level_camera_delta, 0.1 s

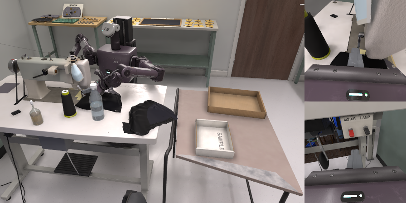R -870 889 1634, -31 13 -94, -95 0 31, 0. L -405 691 1192, -90 41 11, 13 0 99, 0. Base. Camera 1528, 0 54 84, 100 0 0

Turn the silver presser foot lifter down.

R499500490500500500501 L488509502500500499501 B500500500
